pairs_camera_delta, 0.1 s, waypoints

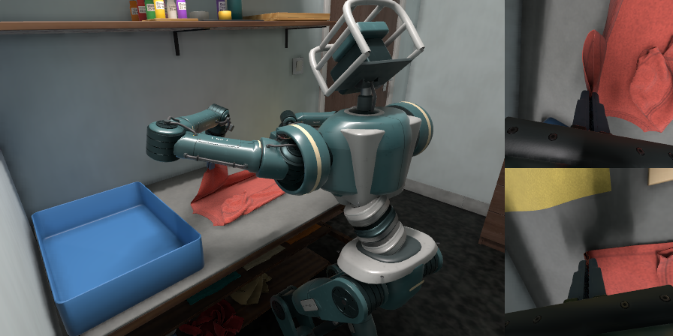R 110 -41 1390, -19 77 61, 66 56 -51, 3. L -152 -10 1115, -19 78 60, 66 55 -50, 2. Base. Camera 570, -4 -92 -40

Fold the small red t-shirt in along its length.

R: position x=-1 y=+0 z=+0 rotation rx=+0.0 ry=+0.0 rz=+0.0 grip=+1 | L: position x=+0 y=+1 z=+0 rotation rx=+0.0 ry=+0.0 rz=+0.0 grip=+1 | base forward=+1 left=+0 turn_left=+0.0
